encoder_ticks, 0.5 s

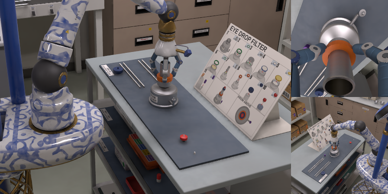R joints -53 31 -37 100 22 57 170, 481 197 124, 0 1 -100, -96 -29 0, 54, tips 0 -35 146, 28 17 146, -33 17 146. Torso joints 488. Base. Camera 103 -1398 949, 16 86 -49, 98 -17 2
1443,2395,1622,3185,2299,2695,3986,54,0,-35,146,28,17,146,-33,17,146,488,0,0,2048

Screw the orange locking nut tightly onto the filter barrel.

1462,2393,1645,3181,2284,2694,3710,61,0,-38,146,31,19,146,-35,19,147,487,0,0,2048
